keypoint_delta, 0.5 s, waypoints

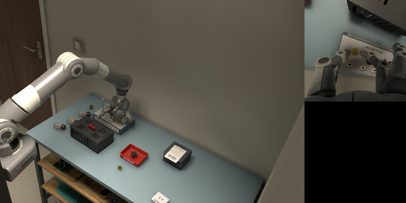R -95 1195 1454, -6 100 2, -95 -7 31, 28, tips 0 -27 175, 30 111 167, 0 25 177, -30 115 165. Base. Camera 1272, 5 58 81, 100 -9 0

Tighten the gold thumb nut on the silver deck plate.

R500501500492499503507500498t500504500i500512490m500493500r500509492 B500500500
